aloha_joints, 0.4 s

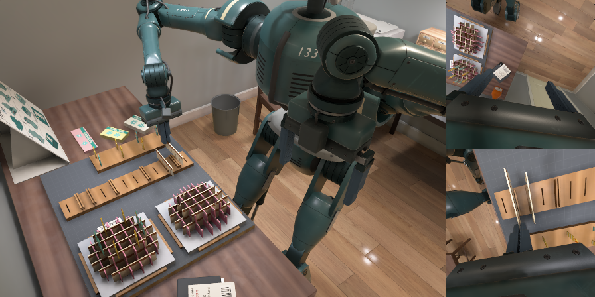R joints 86 77 -104 134 -101 74 -23, 310 -270 91, 2 8 -100, 99 -15 0, 1. L joints 133 58 -104 103 -63 107 -133, 395 284 383, 0 0 -100, 0 100 0, 110. Torso joints 391. Base. Camera 778 477 771, -53 -56 -64, -73 69 0
[2.314, 1.004, -1.810, 1.801, -1.092, 1.861, -2.319, 1.00, 1.503, 1.343, -1.810, 2.344, -1.770, 1.288, -0.399, 0.01, 0.391, 0.000, 0.000, 0.000]

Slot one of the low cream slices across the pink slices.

[2.315, 1.004, -1.809, 1.802, -1.092, 1.862, -2.319, 1.00, 1.610, 1.113, -1.798, 2.282, -1.642, 1.341, -0.490, 0.00, 0.391, 0.000, 0.000, 0.000]
